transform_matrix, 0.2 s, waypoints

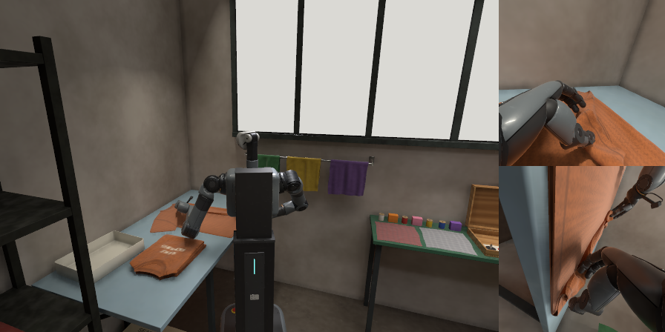R 445 55 834, 85 -34 -41, 34 94 -9, 50, tips 17 13 124, 27 80 125, 6 80 125, -16 80 121. L 555 489 843, 73 -29 -61, -51 -84 -21, 50, tips 17 -13 124, 27 -80 125, 6 -80 125, -16 -80 121. Base. Camera -1417 60 1680, 97 -3 -26, -3 -100 -1
right matrix: -0.413 0.338 0.846 0.445 0.066 0.937 -0.342 0.055 -0.908 -0.086 -0.410 0.834; gripper: 0.050; thumb: 0.017 0.013 0.124; index: 0.027 0.080 0.125; middle: 0.006 0.080 0.125; ring: -0.016 0.080 0.121
left matrix: 0.450 -0.508 0.735 0.555 -0.466 -0.835 -0.292 0.489 0.762 -0.211 -0.612 0.843; gripper: 0.050; thumb: 0.017 -0.013 0.124; index: 0.027 -0.080 0.125; middle: 0.006 -0.080 0.125; ring: -0.016 -0.080 0.121
base: 0.000 0.000 0.000

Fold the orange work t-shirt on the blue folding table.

right matrix: -0.439 0.331 0.835 0.430 0.075 0.940 -0.333 0.061 -0.895 -0.083 -0.438 0.843
left matrix: 0.471 -0.509 0.720 0.538 -0.462 -0.838 -0.290 0.492 0.752 -0.196 -0.630 0.855; index: 0.026 -0.080 0.125; ring: -0.016 -0.081 0.121
